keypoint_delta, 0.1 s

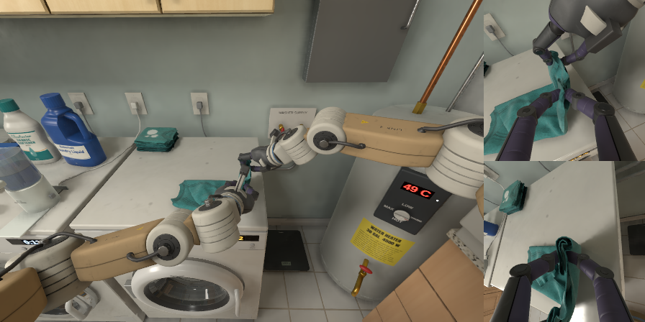R 13 381 500, -48 67 56, 82 56 3, 0, tips 0 -10 145, 0 7 145. L 3 379 402, 20 45 87, 93 20 -31, 0, tips 0 8 147, 0 -9 148. Base. Head -3 36. Camera 492, 0 58 81, 100 1 0

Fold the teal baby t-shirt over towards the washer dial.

R494500500505503500498497500t500516492i500476486 L495500500500501501500501501t500478487i500533480 B506542500
